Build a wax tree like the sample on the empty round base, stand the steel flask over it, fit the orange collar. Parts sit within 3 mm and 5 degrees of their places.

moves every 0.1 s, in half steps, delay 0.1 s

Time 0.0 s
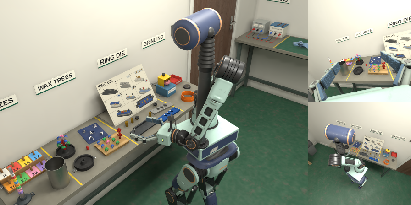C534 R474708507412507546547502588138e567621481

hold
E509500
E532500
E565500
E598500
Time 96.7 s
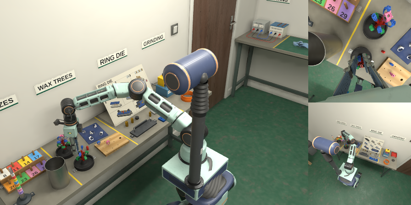C534 R384756521495600500495500600023e471679547

R493450498500498500500
R494440503
R508448523498490507500
R531462553498474516500
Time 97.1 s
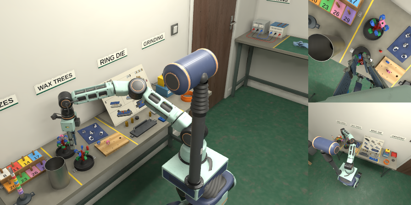C534 R383745522494600500493500600023e471677545

R552480578497464523500
R560504586492458527500
R561524588489456527500e620516615
R559536588489456524500e612544606
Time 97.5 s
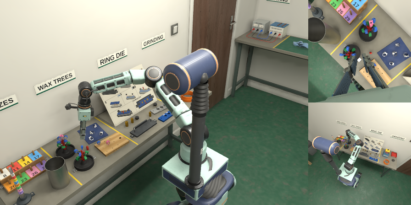C534 R395743538478597492466500594023e492670563

R556548582488458522500e602566593
R553562579487460521500
R542564565488466517500
R527564543491476511500
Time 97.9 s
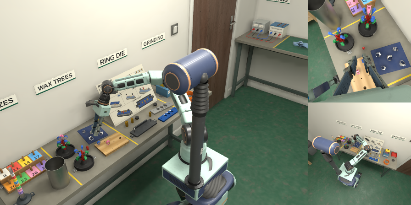C534 R407755556466591474439500579023e515684584

R514554520494486506500
R504534507
R501518501
hold
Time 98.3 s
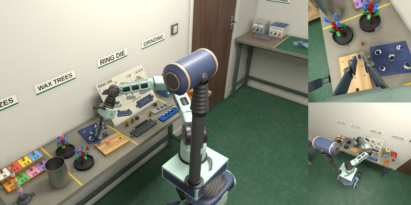C534 R409764560465588468431500573023e521696590

hold
hold
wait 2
R497518494
R496534490
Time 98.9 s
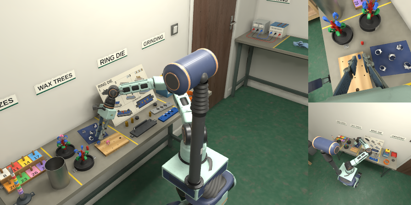C534 R409765560466588468432500573023e521696590

R492538488
R489532488
R492524491
R494516494
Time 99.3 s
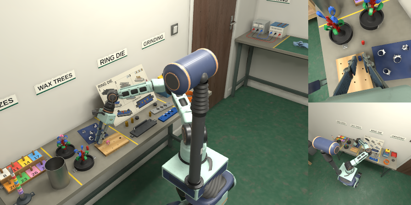C534 R408772557466588468432500573023e518699590

R497508497
hold
hold
hold
hold
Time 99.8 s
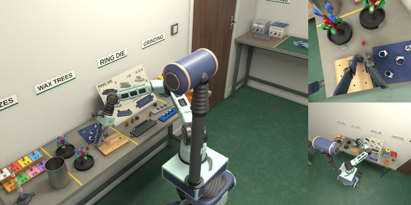C534 R407775557466588468432500573023e517700590

R500500500500500500487
hold
hold
hold
hold
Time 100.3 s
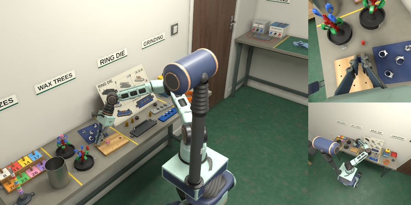C534 R407775557466588468432500573011e517700590

hold
R500490500
R500480500
R500476500
R499474499501498499500
